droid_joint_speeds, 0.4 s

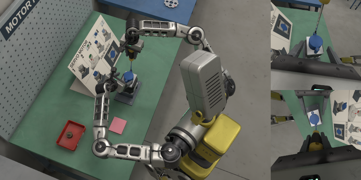R joints 127 9 -119 58 -48 94 114, 518 -76 330, 0 0 -100, 96 28 0, 33. L joints 78 35 -75 88 -65 54 -44, 504 -5 201, 5 -82 -57, -100 -6 1, 80. Torso joints 381. Base. Camera -2 580 1442, 29 -40 -87, -77 -64 4

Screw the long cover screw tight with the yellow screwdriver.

[0.02, 0.00, -0.04, 0.02, 0.03, -0.03, 0.35, 0.79, 0.00, 0.00, 0.00, 0.00, 0.00, 0.00, 0.00, 0.28, 0.000, 0.000, 0.000, 0.000]
